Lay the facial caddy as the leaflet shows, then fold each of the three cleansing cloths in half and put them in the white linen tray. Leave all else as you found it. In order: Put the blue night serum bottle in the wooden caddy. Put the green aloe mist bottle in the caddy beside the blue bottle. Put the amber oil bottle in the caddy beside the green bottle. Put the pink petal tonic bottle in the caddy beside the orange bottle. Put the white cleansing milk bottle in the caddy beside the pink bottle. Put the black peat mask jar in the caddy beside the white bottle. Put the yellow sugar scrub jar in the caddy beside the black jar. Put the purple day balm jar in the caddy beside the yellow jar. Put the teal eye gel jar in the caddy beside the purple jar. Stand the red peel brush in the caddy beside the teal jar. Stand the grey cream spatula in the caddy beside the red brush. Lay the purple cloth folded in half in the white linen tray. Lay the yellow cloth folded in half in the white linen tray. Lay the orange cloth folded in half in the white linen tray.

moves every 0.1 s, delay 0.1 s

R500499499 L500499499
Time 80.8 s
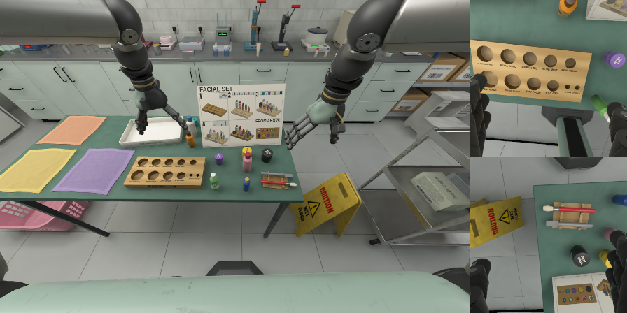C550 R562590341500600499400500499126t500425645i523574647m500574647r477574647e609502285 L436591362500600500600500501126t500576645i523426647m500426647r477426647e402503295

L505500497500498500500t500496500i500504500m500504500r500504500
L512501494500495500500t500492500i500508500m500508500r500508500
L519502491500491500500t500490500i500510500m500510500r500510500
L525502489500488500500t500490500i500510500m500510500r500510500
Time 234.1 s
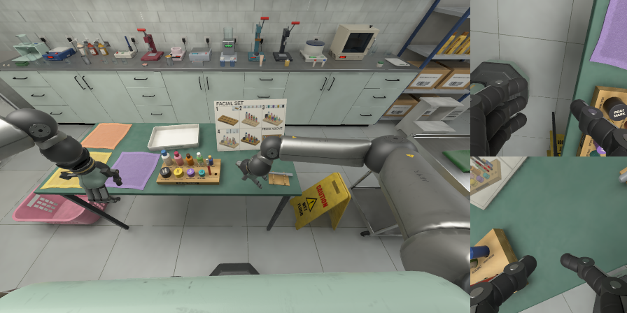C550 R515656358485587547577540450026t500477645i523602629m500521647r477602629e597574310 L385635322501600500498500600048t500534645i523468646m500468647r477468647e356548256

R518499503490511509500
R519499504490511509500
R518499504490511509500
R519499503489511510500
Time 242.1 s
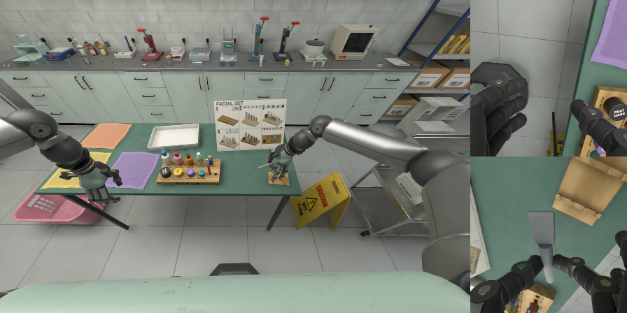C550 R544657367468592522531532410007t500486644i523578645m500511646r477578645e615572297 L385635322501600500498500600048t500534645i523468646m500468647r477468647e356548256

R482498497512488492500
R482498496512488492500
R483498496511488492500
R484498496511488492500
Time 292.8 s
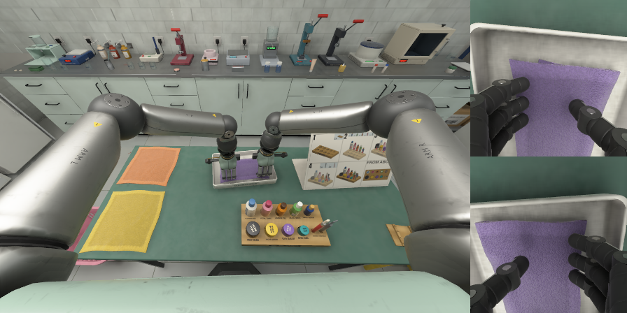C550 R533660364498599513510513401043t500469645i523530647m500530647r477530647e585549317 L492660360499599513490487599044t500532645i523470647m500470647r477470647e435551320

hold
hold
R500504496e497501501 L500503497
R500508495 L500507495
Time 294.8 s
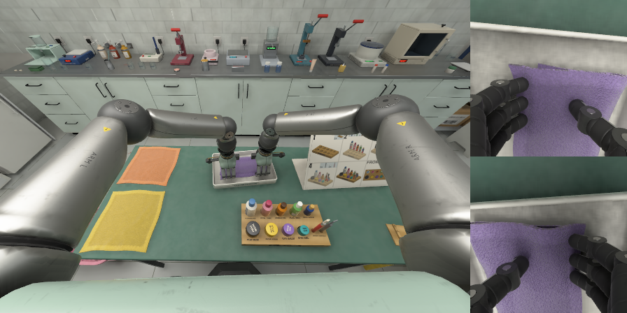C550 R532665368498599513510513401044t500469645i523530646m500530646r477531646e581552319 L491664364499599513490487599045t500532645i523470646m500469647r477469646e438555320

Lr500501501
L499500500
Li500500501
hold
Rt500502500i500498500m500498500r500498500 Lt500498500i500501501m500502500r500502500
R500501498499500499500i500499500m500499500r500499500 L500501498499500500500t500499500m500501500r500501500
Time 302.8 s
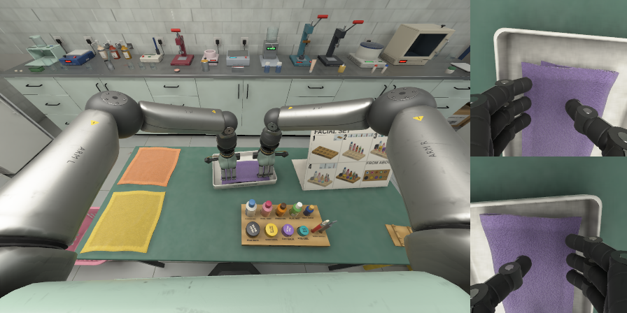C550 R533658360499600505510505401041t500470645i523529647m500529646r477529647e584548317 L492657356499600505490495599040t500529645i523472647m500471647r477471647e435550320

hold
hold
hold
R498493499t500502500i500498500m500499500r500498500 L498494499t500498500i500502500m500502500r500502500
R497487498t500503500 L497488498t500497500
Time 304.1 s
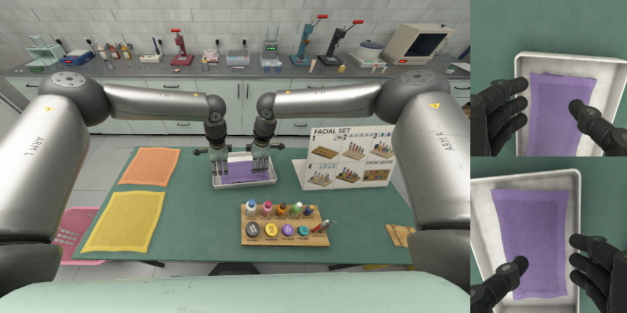C550 R523641357499600505509505401045t500468645i523531647m500531647r477531647e581539317 L482641354500600505490495599045t500532645i523469647m500469647r477469647e422540317

R465492483499502499500e471495505 L464492486498502500500
R466494479499502500500 L464494483498502500500
R470498475498502500500 L468497478
R473501471 L471500474499501500500
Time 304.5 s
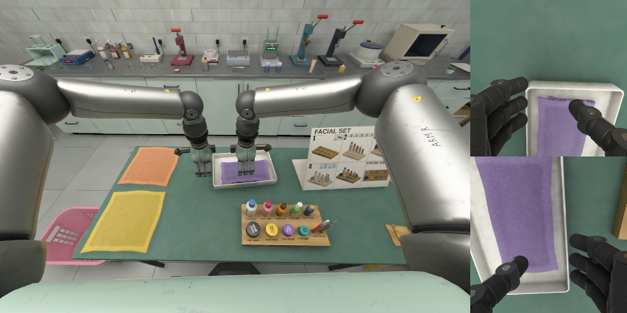C550 R508637350500600503507503400045t500468645i523531647m500530647r477531647e571537319 L466637348500600503493497600045t500532645i523469647m500469647r477469647e408535312

R477504468499501501500e483503502 L474504470498502500500
R481506467499502500500e484497501 L478506468498502500500
R481508465498502500500e482499501 L480507466498502501500
R482508466498502500500e483504501 L482507467
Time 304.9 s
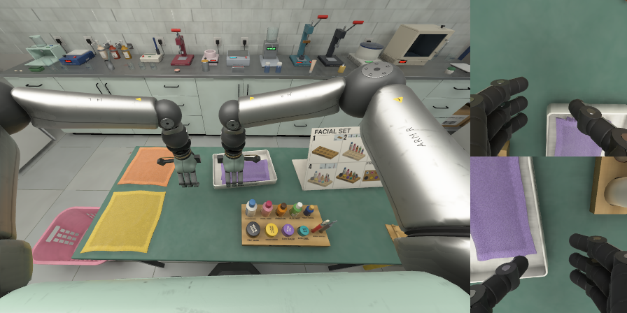C550 R497639337500600501504501400045t500468645i523531647m500530647r477531647e563537320 L454639336500600502496499600045t500532645i523469647m500469647r477469647e394536305

R483508467 L482508468499502500500
R483507468499501501500 L483507469
R485506470499502501500 L485506471499501500500
R488505474 L487505475499501500500
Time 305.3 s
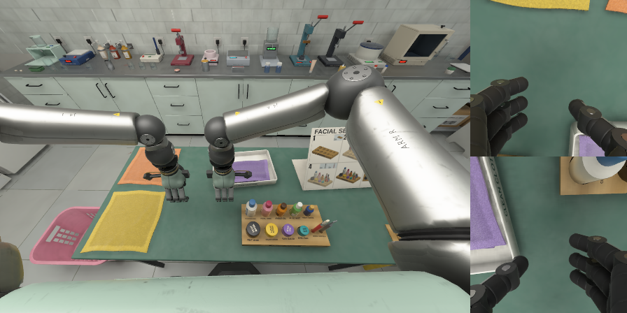C550 R489643322500600499502499400045t500468645i523531647m500530647r477531647e556540321 L446642323500600500498500600045t500532645i523469647m500469647r477469647e384539298

R489505478 L489505478e488502489
R491504481499501500500 L490504481499501500500
R492503484 L492503485
R495502488 L495503488
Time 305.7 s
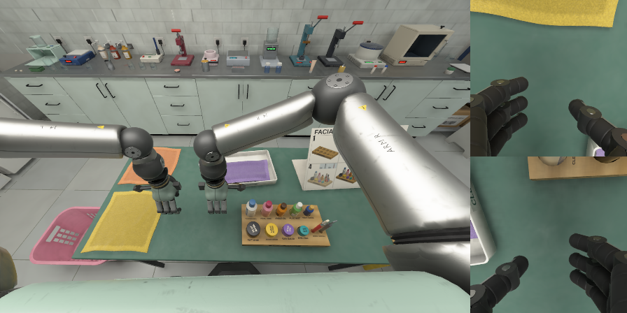C550 R484645313500600499500499400045t500468645i523531647m500530647r477531647e550543321 L440645313501600499500501600045t500532645i523469647m500469647r477469647e378540293

R498500492 L498501493
hold
hold
R501500500
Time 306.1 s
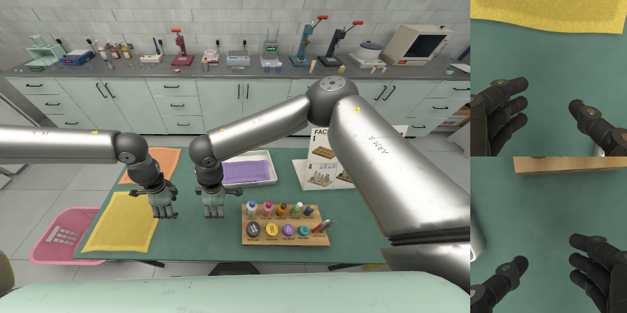C550 R482646310500600498500498400045t500468645i523531647m500530647r477531647e548544321 L439646310501600499500501600045t500532645i523469647m500469647r477469647e376541291

L501499499
hold
hold
L502499499
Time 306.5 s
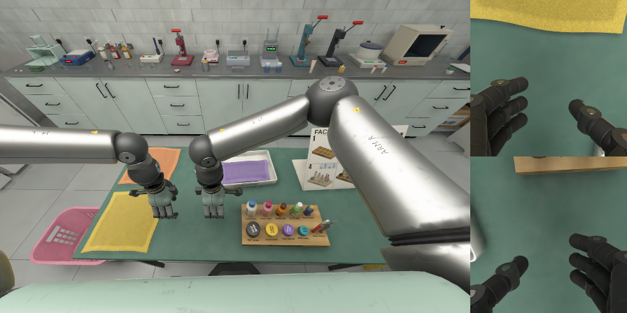C550 R482646310500600498500498400045t500468645i523531647m500530647r477531647e548544321 L439646310501600499500501600045t500532645i523469647m500469647r477469647e376541291

hold
hold
hold
B500502500
B500509500
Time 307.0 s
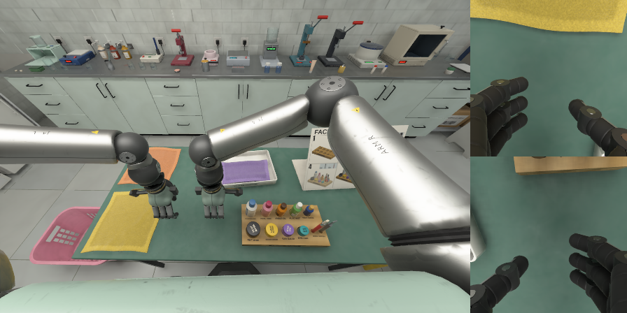C550 R482646310500600498500498400045t500468645i523531647m500530647r477531647e548544321 L439646310501600499500501600045t500532645i523469647m500469647r477469647e376541291

B499520500
L498499499500500500500 B499531499
B499539499
B499547500
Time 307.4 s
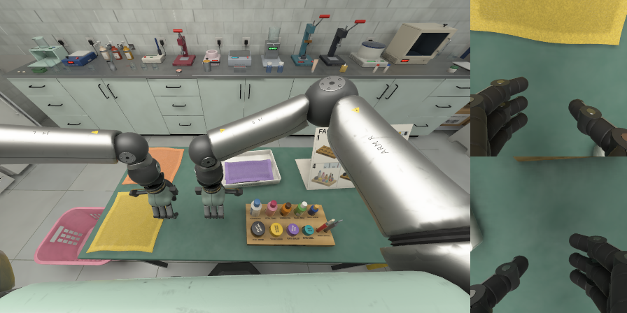C550 R481646310499600498500498400045t500468645i523531647m500530647r477531647e546544321 L438646310500600499500501600045t500532645i523469647m500469647r477469647e374541291

L499500499 B498552500
B498557499
B498560499
B498560499
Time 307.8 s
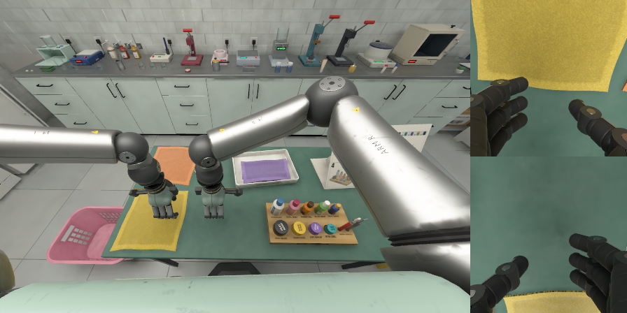C550 R482646310500600498500498400045t500468645i523531647m500530647r477531647e544544321 L439646310500600499500501600045t500532645i523469647m500469647r477469647e373541291

B498560500
B498557500
B498551499
B499544499
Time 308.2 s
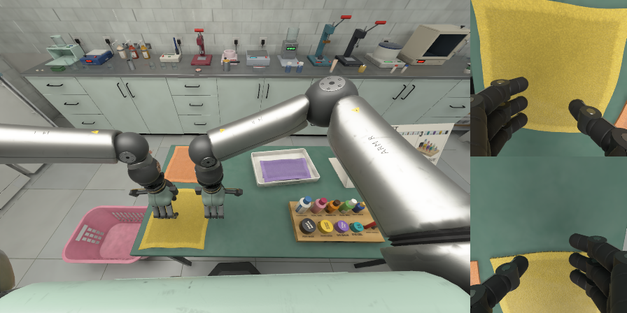C550 R482646310500600498500498400045t500468645i523531647m500530647r477531647e548544321 L439646310501600499500501600045t500532645i523469647m500469647r477469647e377541291

B499537500
B499528500
B499518500
B500508500
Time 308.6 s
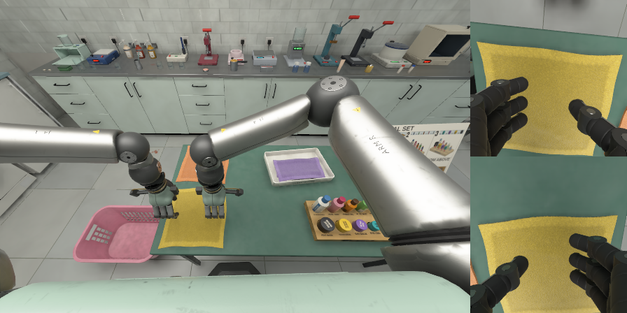C550 R483646310500600498500498400045t500468645i523531647m500530647r477531647e549544321 L440646310501600498500502600045t500532645i523469647m500469647r477469647e378541292

hold
hold
hold
hold
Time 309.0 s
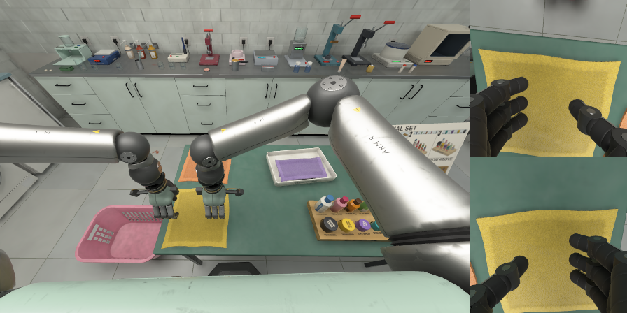C550 R482646310500600498500498400045t500468645i523531647m500530647r477531647e548544321 L439646310500600498500502600045t500532645i523469647m500469647r477469647e377541292

hold
hold
hold
hold
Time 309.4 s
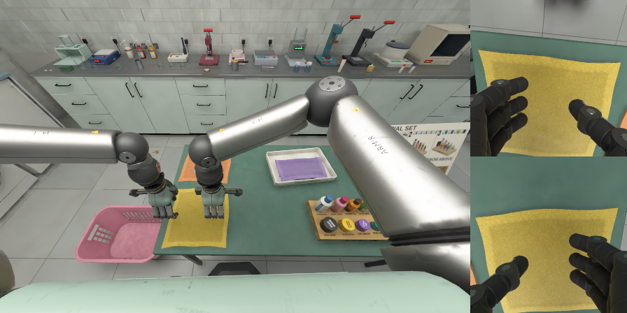C550 R482646310500600498500498400045t500468645i523531647m500530647r477531647e548544321 L439646310500600498500502600045t500532645i523469647m500469647r477469647e377541292

R502499499
R501500499
R500503498 L500503498
R500508497 L500508497
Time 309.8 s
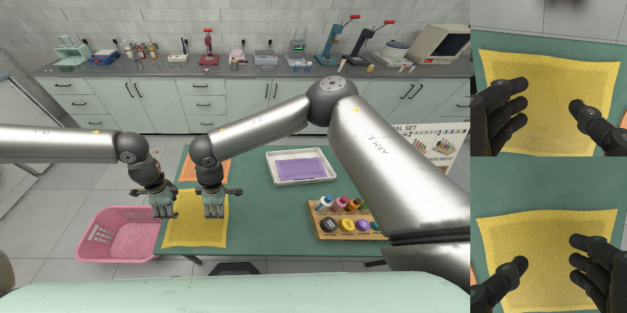C550 R482646310500600498500498400045t500468645i523531647m500530647r477531647e548544321 L439646310500600499500501600045t500532645i523469647m500469647r477469647e376541292

R501511496 L501511496
R501513496 L501513496
R501515495 L501515495
R500517495 L500517495
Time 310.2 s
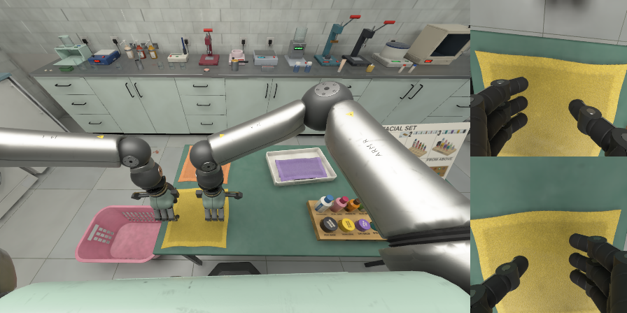C550 R482652309500600498500498400045t500468645i523531647m500530647r477531647e546548321 L439651309500600499500501600045t500532645i523469647m500469647r477469647e377545292

R500519495 L500519495
R500519495 L500519495
R501518496 L501518496
R501516498 L501516498
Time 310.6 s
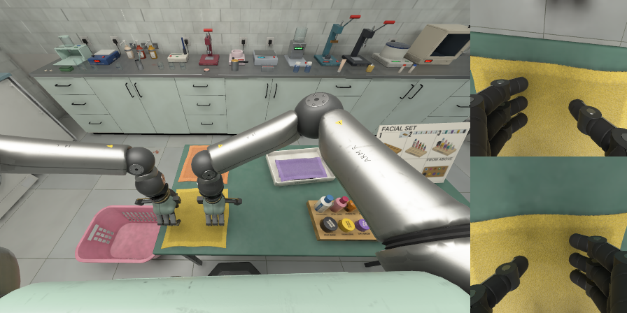C550 R481659307500600498500498400045t500468645i523531647m500530647r477531647e545553321 L439659307500600498500502600045t500532645i523469647m500469647r477469647e377549293

R501514498 L501514498
R501513499 L501512498
R501510499 L501510499e503505503
R501508498 L501508499e503503503
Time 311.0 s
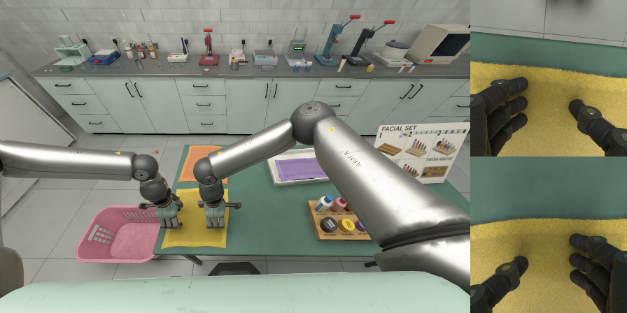C550 R481667307500600498500498400045t500468645i523531647m500530647r477531647e544558321 L439666307500600498500502600045t500532645i523469647m500469647r477469647e378554294

R501506499 L501506500e501502502
R501504499 L501504499
R501504499 L501504499m500501500
Li500501500r500501500
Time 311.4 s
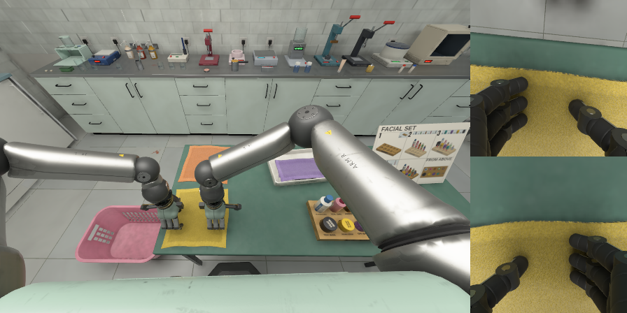C550 R481669307500600498500498400045t500468645i523531647m500530647r477531647e543559321 L439668307500600499500501600045t500532645i523469647m500469647r477469647e379554295

Rt500503500i500497500m500498500r500497500 Lt500498500i500503500m500503500r500503500
Rt500507499m500497500 Lt500493498i500504499r500504499
Rt500515496i500493499m500493499r500493499 Lt500486497i500508499m500507499r500508499
Rt500522494i500489498m500489498r500489498 Lt500480494i500511498m500510498r500511498
Rt500527490i500485496m500485496r500485496 Lt500474491i500515497m500515497r500514497
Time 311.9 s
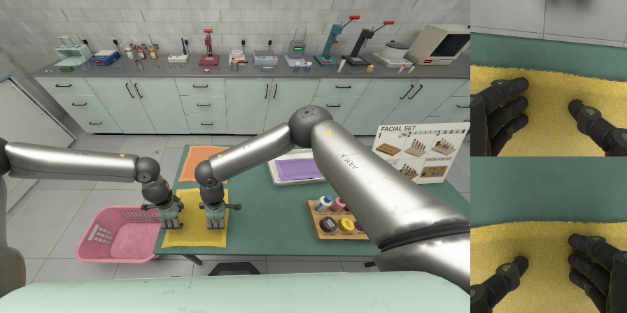C550 R481669307500600498500498400041t500470645i523530646m500529646r477530646e543559321 L439668307500600498500502600042t500530644i523470646m500470647r477471646e379555296

Ri500485497m500486497r500486497 Lt500478492i500516497m500515497r500514497
R501502503t500512496i500488498m500489498r500489498 Li500515497m500513497r500512497
Rt500501502i500493500m500494500r500495500 Lt500516507i500500501m500497502r500496502
Rt500496504i500497500r500498501 Lt500517509i500495502m500496503r500495503
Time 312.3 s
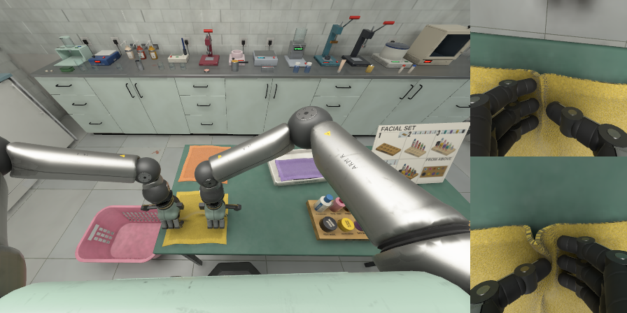C550 R481669306500600498500498400004t500494636i523517644m500517644r477516643e543560321 L439669307500600498500502600004t500505636i523480645m500484644r477484644e379555296

Rt500494505i500498501m500497501r500500502 Lt500517507i500498502m500495503r500494503
Lt500505503m500499502r500499502
Rt500495503i500498501 Li500503501m500500501
Rr500501501 Lt500501500i500500501
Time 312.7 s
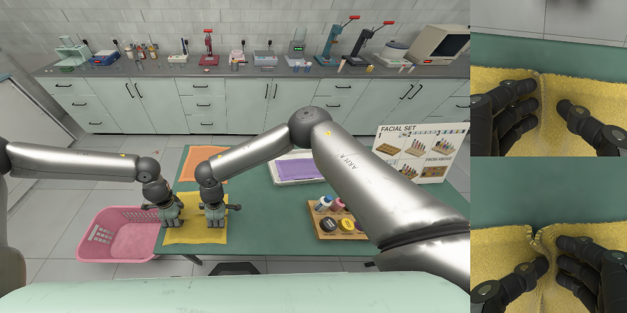C550 R481669306500600497500497400008t500491641i523517645m500517645r477514645e543560321 L439669308500600498500502600019t500518643i523478646m500482646r477482646e379555296

Rt500496502i500499501m500498500 Lt500493498i500504499m500504499r500503499
Rt500499501i500497500m500497500r500500501 Lt500485495i500508498m500508498r500507498
Rt500503499i500496499m500495499r500498499 Lt500478490i500513496m500512496r500512496
Rt500509496i500492498m500492498r500495498 Lt500477488i500515495m500514495r500514495
